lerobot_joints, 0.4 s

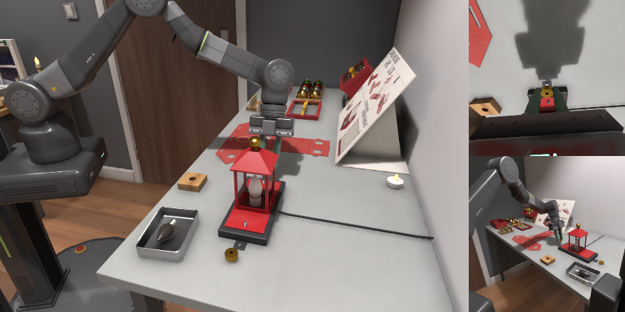R joints 8 62 55 -18 69 -65, 683 -212 51, -13 -28 -95, 91 -42 0, 24. Torso joints 430. Base. Camera 520 -906 451, 9 88 -47, 99 -12 -4
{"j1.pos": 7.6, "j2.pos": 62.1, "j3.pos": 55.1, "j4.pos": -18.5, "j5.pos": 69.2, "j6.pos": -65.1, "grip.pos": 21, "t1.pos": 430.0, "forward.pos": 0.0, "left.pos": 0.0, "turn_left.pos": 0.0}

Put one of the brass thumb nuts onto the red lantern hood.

{"j1.pos": 11.8, "j2.pos": 60.4, "j3.pos": 57.2, "j4.pos": -19.1, "j5.pos": 67.7, "j6.pos": -68.7, "grip.pos": 16, "t1.pos": 430.0, "forward.pos": 0.0, "left.pos": 0.0, "turn_left.pos": 0.0}
